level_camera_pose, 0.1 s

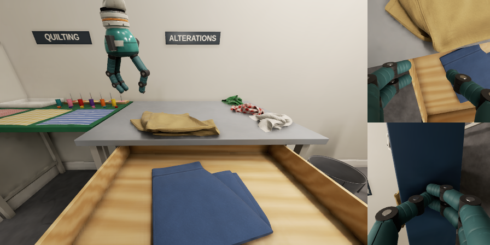R 301 310 18, 0 26 96, 0 96 -26, 0, tips 0 -2 143, 12 5 146, -12 6 146. L -163 48 397, 2 99 17, 97 3 -25, 49, tips 0 34 145, 12 -33 147, -12 -33 147. Base. Head 0 23. Camera 1001, 0 39 92, 100 0 0
R575578255500526596500596474000t500500500i500500500m500500500 L459512349502599517597503475049t500500500i500500500m500500500 B500500500 E500500

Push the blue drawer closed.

R575578264500526597500597474000t500508497i500492497m500492497 L461513350502599516594503466046t500500501i500501500m500501500
